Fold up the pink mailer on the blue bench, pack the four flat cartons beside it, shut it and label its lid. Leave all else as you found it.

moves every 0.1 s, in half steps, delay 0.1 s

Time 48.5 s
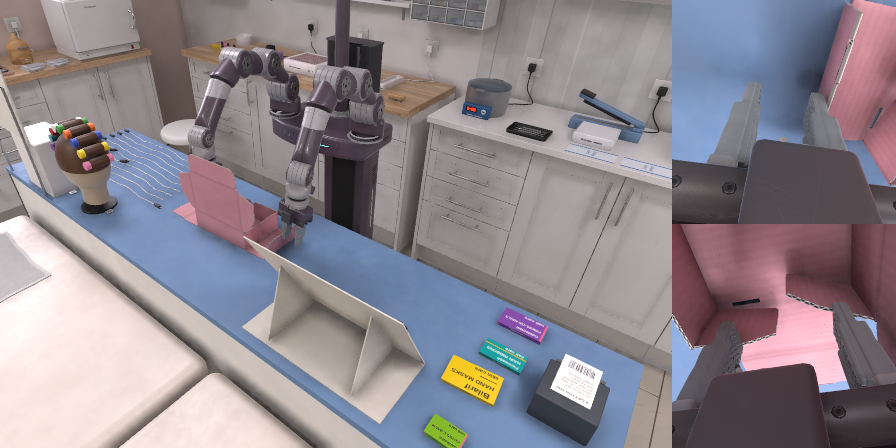C535 R399700568500600500442501419075e422598615 L470707523481598504421482558037e501599560

L479510512508504536500
L474488518505506533500
L465468519504506531500
L459462525508506529500
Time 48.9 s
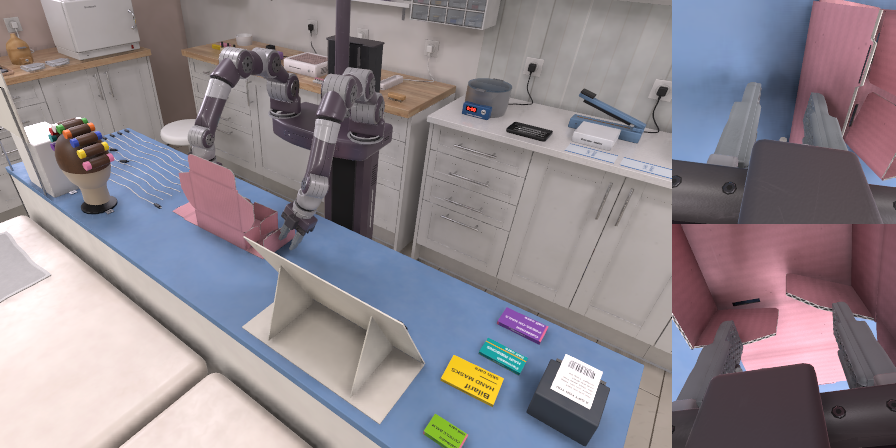C535 R399700568500600501442501419075e422598615 L466709525460591509429462559037e505601558

L451466531508506526500
L443470537507506522500
L438480540502504513500
L435488540496500508500
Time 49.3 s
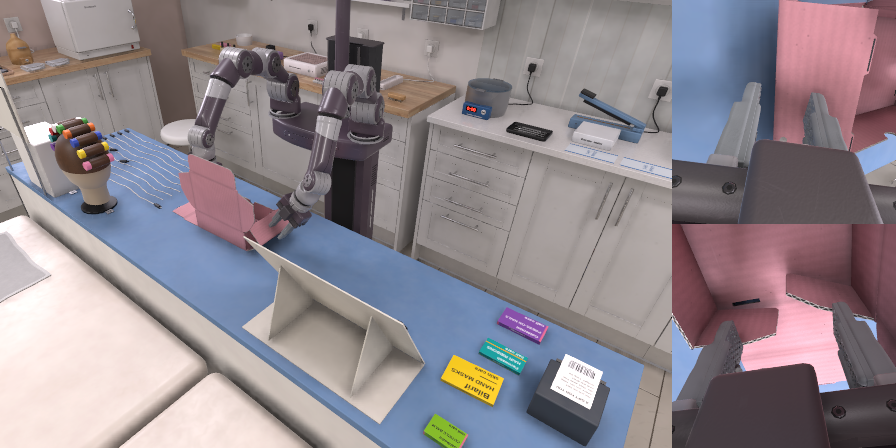C535 R399700568500600501442501419075e422598615 L457702531444582515439447560037e505599560

L438494533484496501500
L445498526475494495500
L461506514470492489500
L477514501468488485500
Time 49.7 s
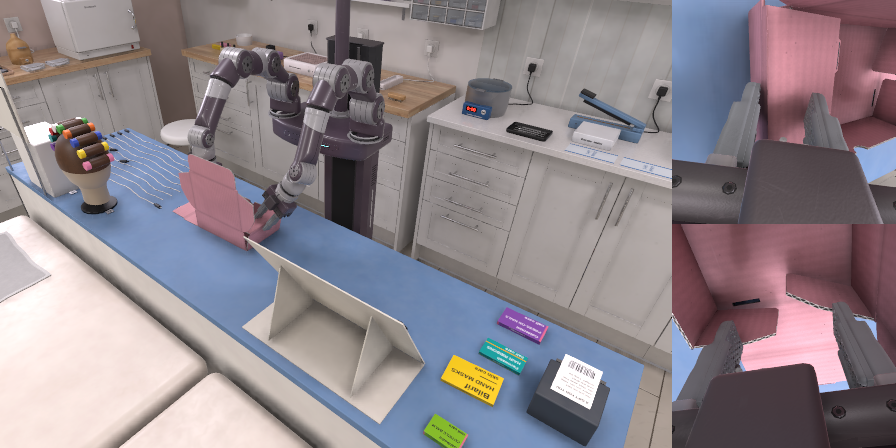C535 R399700568500600501442501419075e422598615 L444700537443582505439453564038e498596568

L487520495465486485500
L488522493464484486500
L490524492464484486500
L493526493467484487500
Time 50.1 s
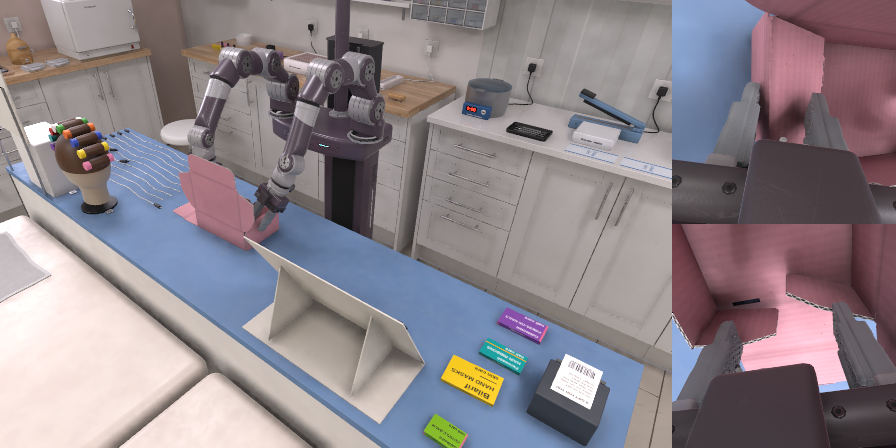C535 R399700568500600500442501419075e422598615 L441703537451585480429475566038e494597578

L497522492473486489500
L500518493480488492500
L503516491483488492500
L503512491484490494500e504534524
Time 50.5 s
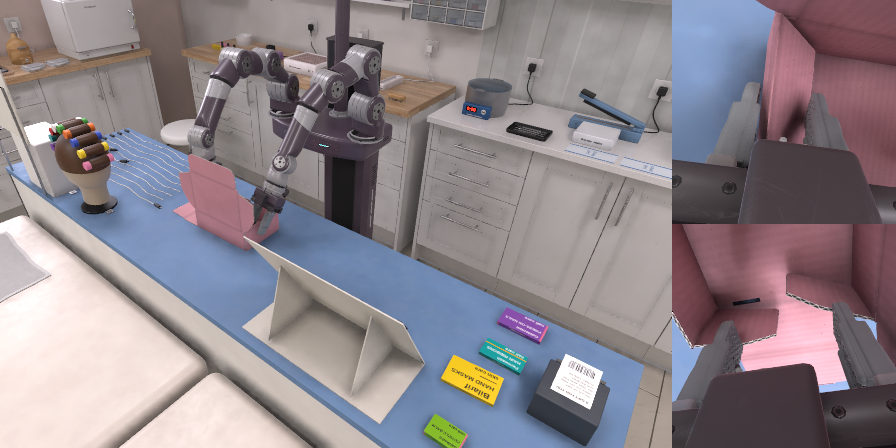C535 R399700568501600501442501419075e422598615 L440708536462582458421495561038e497611592

L500506493489494498500e496516508
hold
hold
hold
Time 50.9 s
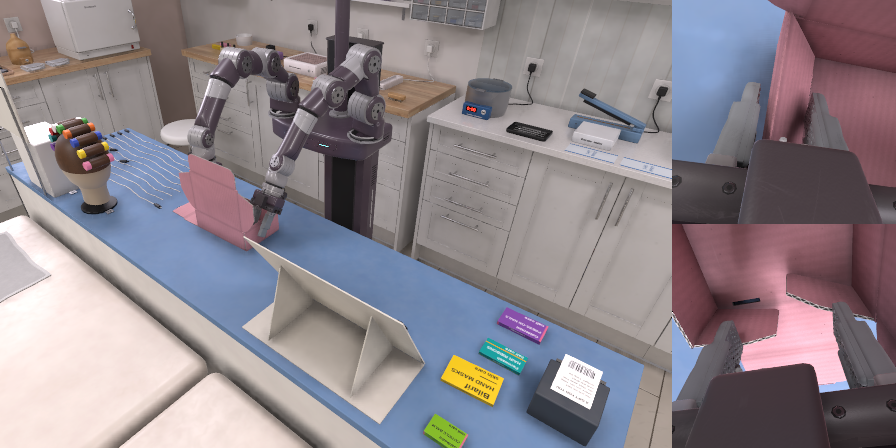C535 R399700568501600500442501419075e422598615 L441709535465580451419500558038e497613594

L498502494500500500469
L499502491
L502504492
L500504493
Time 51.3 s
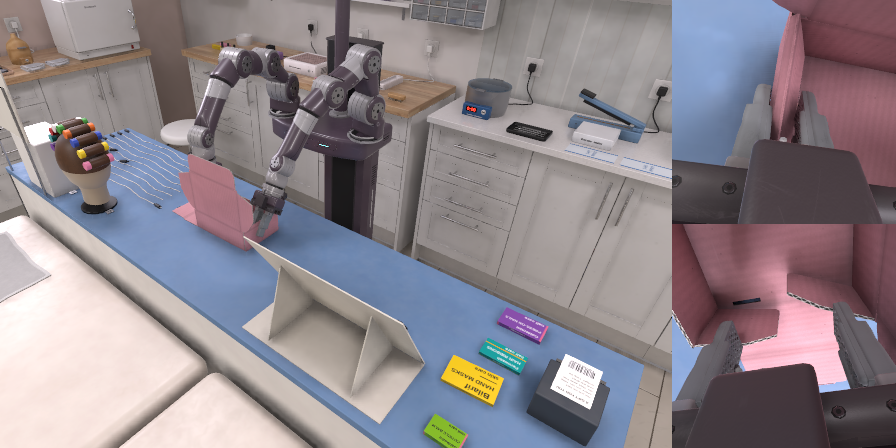C535 R399700568501600500442501419076e422598615 L441709534464580452419499558019e497613593

hold
Re497514495 L499504496e492500496
L498504497
L498504497
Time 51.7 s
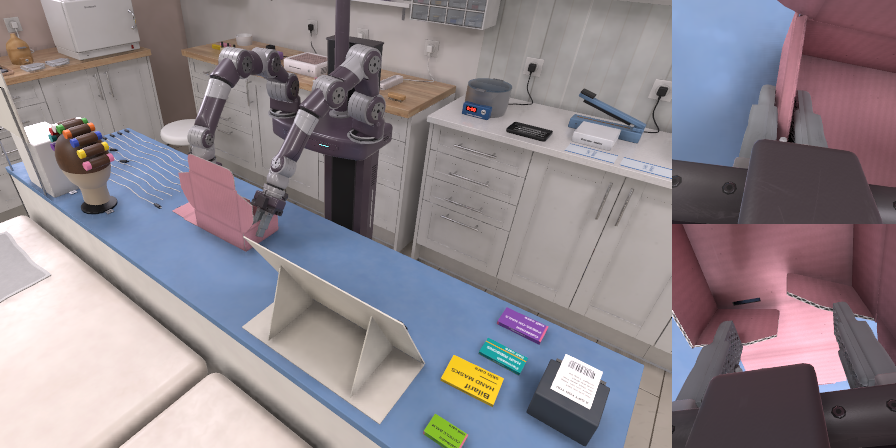C535 R399700568500600500442501419076e422598615 L441710534464580452419499559015e497613592

hold
hold
hold
L498510497499500498509
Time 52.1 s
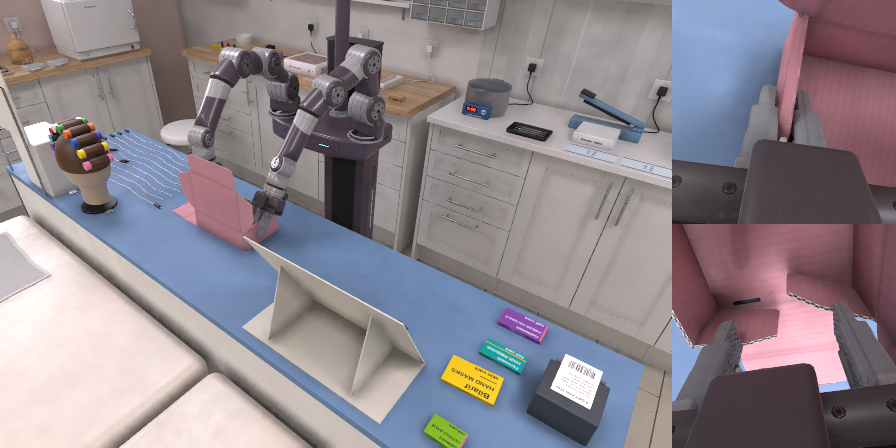C535 R399700568500600500442501419076e422598615 L442710534464580452419499558014e497612592

L496516498
L499520498
L499520498
L500522500
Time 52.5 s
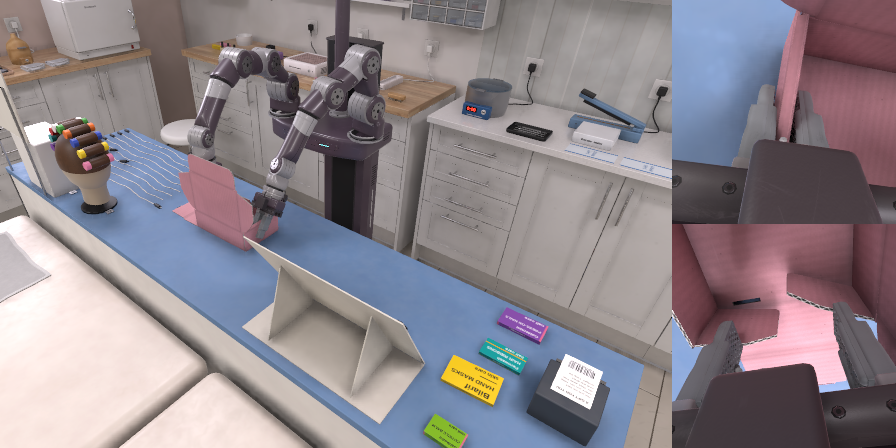C535 R399700568500600500442501419076e422598615 L441711533465580451419500558016e496614592

L501522502
L501522502e496516498
L501524502e497518499
L501526502e498522501
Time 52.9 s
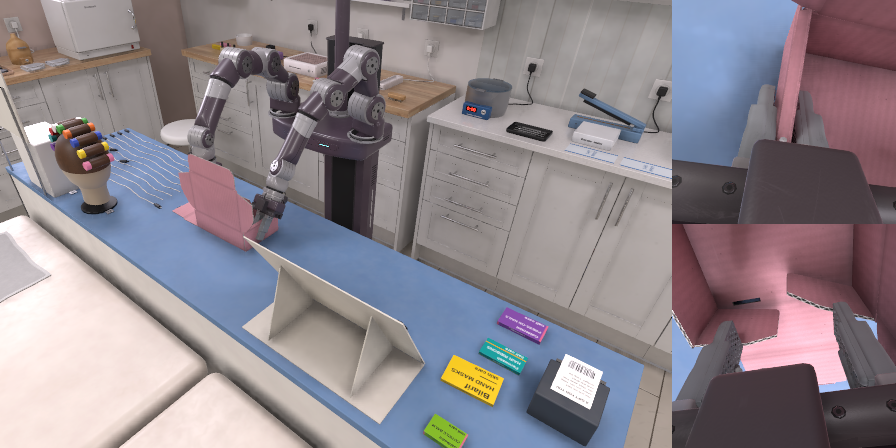C535 R399700568500600500442501419076e422598615 L441712533465580452419500558016e496615592

L501526502498500501500e503526505
L501526502e507530507
R501518504
hold
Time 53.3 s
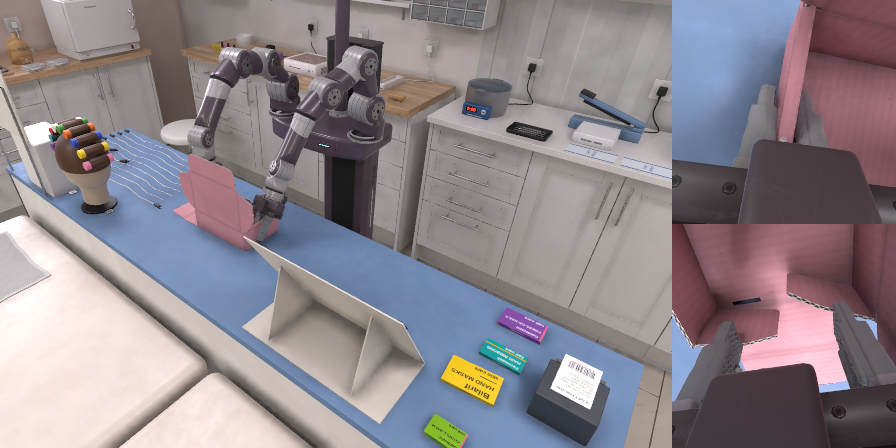C535 R399700568501600501442501419076e422598615 L442713533467581452418500557016e494613590

L498522501
hold
hold
hold
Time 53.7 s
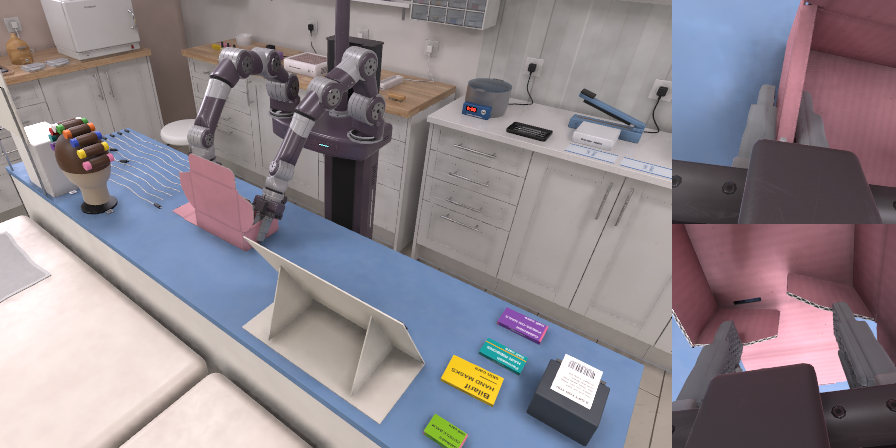C535 R399700568501600501442501419076e422598615 L442714533467581453418500557016e494613590

L498520501495502503490
hold
hold
hold
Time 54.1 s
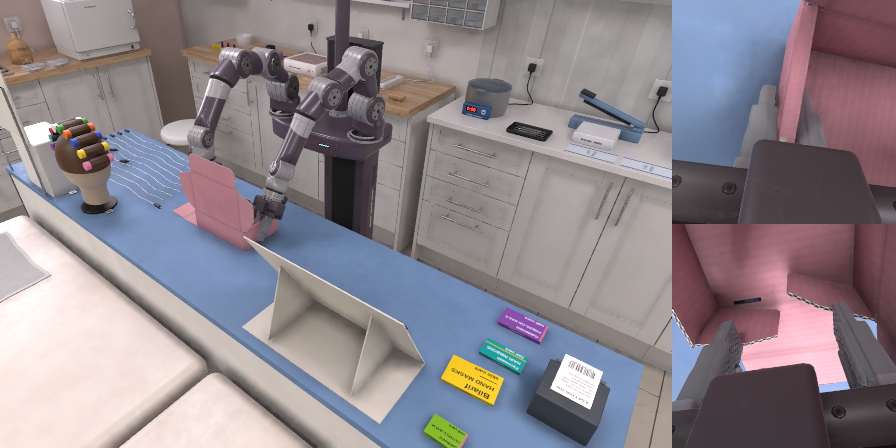C535 R399700568501600501442501419076e422598615 L442714533466581453418499558014e494614590

hold
hold
hold
hold
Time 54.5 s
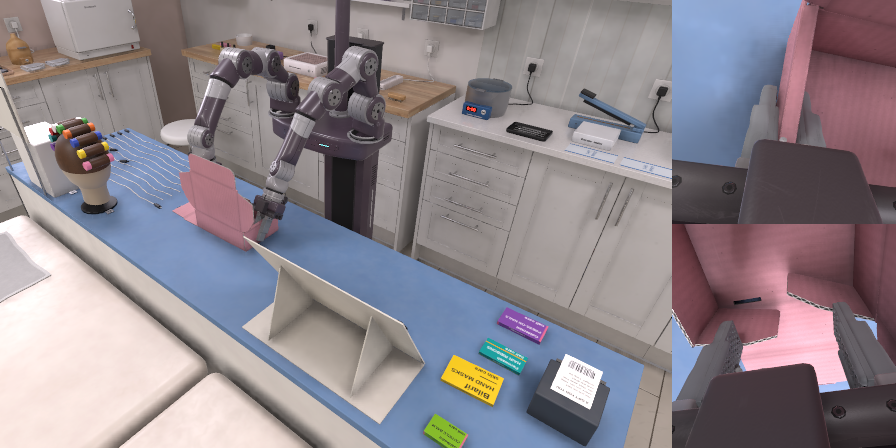C535 R399700568501600501442501419076e422598615 L442714533466581453418500558013e494614590

hold
hold
L498516501
L498510501
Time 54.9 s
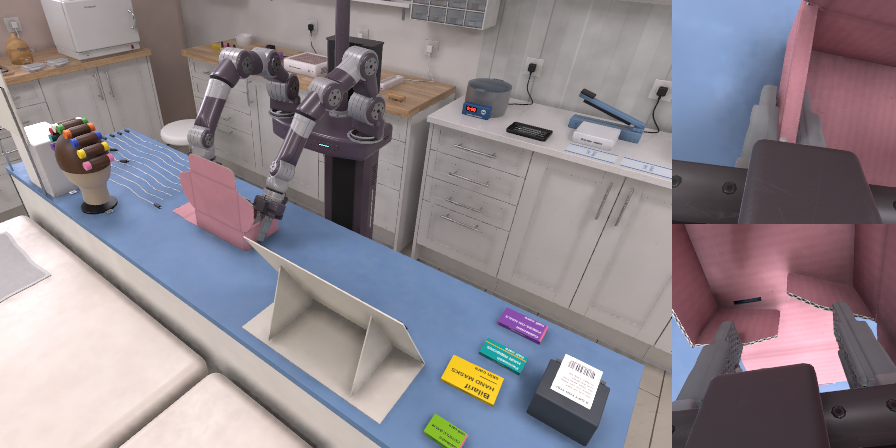C535 R399700568501600501442501419076e422598615 L442714533466581452419500558013e494614590

L498506501
L498502501
L497498499
L497496499
Re495514493 Le505504507
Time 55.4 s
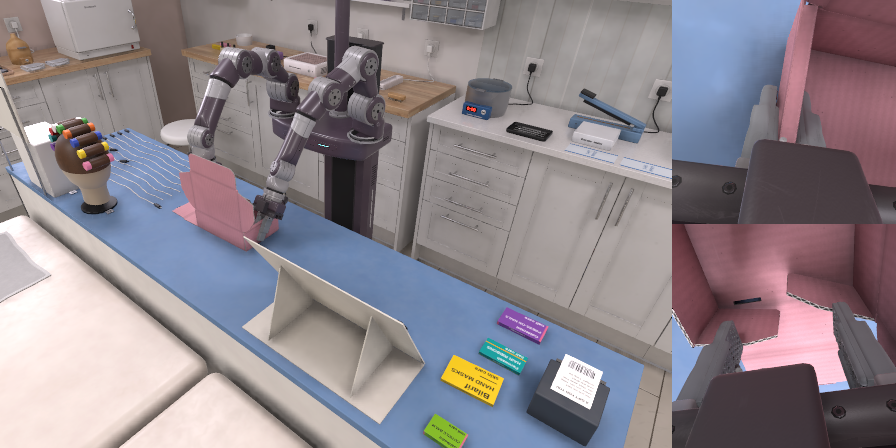C535 R399700568501600501442501418075e422598615 L442714534466581453419500558013e494613590

L496494501
hold
hold
hold
